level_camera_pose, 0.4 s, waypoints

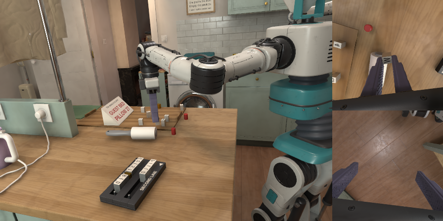R 699 259 1364, 0 100 0, -89 0 -46, 128. L -71 331 847, 0 100 0, 15 0 -99, 19. Base. Camera 433, -3 34 94, 100 8 0
R675565591500600500411500454128 L482583462500600500515500401019 B500500500

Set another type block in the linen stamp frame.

L478583431500600500555500416000
